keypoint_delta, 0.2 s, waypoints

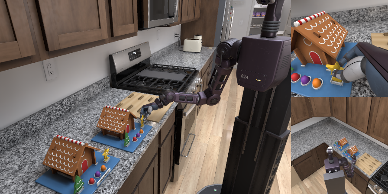R -22 570 971, -36 65 -67, -89 -3 45, 0, tips 13 33 104, 13 48 105, 6 38 53, -9 36 47, -18 35 42. Base. Camera 1544, -1 41 91, 100 1 0

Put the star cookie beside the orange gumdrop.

R500500498504503500496502504t502512496i502489496m500499501r500500500l500500500 B500500500
